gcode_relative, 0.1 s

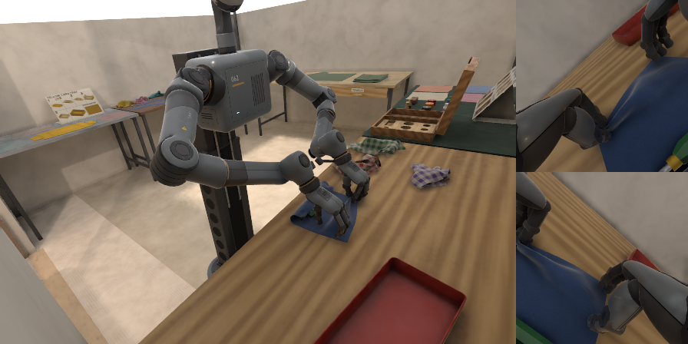R 493 -114 832, 0 1 -100, 100 2 0, 52, tips 17 13 123, 27 81 125, 6 81 125, -16 81 121. L 500 74 817, 1 -1 -100, -99 15 -2, 0, tips 16 -35 124, 24 -49 125, 6 -49 125, -13 -47 121. Base. Camera 749 -716 1379, -58 66 -47, 78 61 -11

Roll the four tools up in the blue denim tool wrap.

T1 G91 G1 X2.5 Y0.3 Z0.3 A0.0 B0.2 C0.0 S52.0
